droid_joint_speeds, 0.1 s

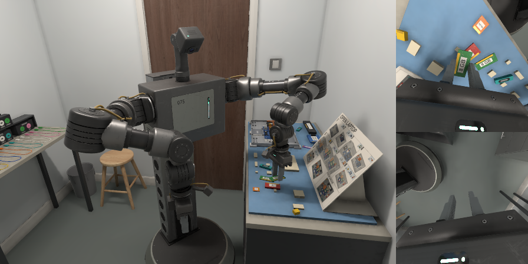R joints 108 37 -118 121 -69 4 103, 453 -258 905, 0 0 -100, 93 -36 0, 31. L joints 101 35 -113 126 -72 -2 75, 423 232 880, 1 0 -100, -97 25 -1, 29. Torso joints 702. Base. Camera 1017 -547 1509, -77 49 -40, 55 83 -4

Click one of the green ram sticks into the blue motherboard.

[0.00, -0.02, 0.01, 0.01, -0.01, 0.00, 0.03, 0.72, 0.00, 0.14, -0.02, 0.04, -0.01, -0.03, -0.10, 0.78, 0.000, 0.000, 0.000, 0.00]
